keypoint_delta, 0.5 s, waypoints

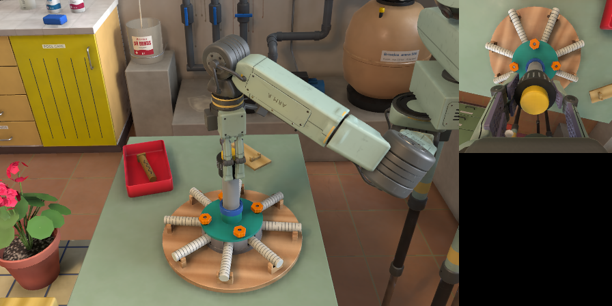R -13 554 774, 0 100 0, -26 0 97, 53. Base. Camera 775, -1 56 83, 100 2 0

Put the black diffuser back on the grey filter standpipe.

R501507500497501509502501492 B500500500
